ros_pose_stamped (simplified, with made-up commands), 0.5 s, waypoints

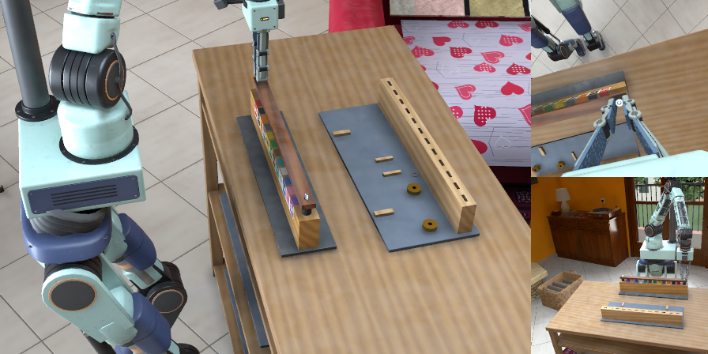R 399 242 150, 0 0 -100, 1 100 0, 15. Base. Camera 57 -1341 1169, 17 76 -63, 97 -23 -1
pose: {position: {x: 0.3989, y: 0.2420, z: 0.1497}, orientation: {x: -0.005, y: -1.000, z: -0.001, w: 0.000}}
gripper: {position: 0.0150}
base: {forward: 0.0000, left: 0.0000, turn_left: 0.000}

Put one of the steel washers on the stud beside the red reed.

pose: {position: {x: 0.3991, y: 0.2419, z: 0.1458}, orientation: {x: -0.005, y: -1.000, z: -0.001, w: 0.000}}
gripper: {position: 0.0121}
base: {forward: 0.0001, left: -0.0004, turn_left: 0.000}
